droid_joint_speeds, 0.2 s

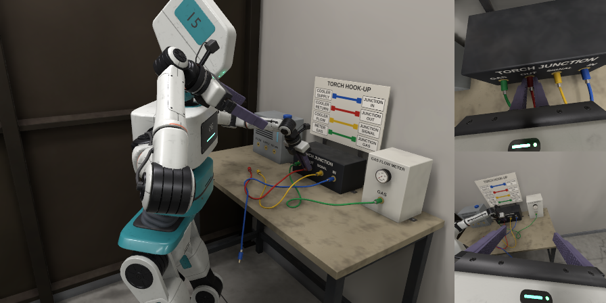R joints 98 61 -19 139 -67 89 66, 293 -130 1285, 62 61 -50, 55 -79 -29, 128. L joints 22 73 -26 108 44 -80 -111, 488 522 889, 40 37 -84, 67 -74 0, 16. Torso joints 357. Base. Camera 411 -998 1470, -19 93 -33, 98 21 1

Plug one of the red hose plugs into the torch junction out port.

[0.00, 0.00, 0.00, 0.00, 0.00, 0.00, 0.00, 0.00, 0.00, 0.00, 0.00, 0.00, 0.00, 0.00, 0.00, 0.78, 0.000, -0.001, -0.001, 0.00]
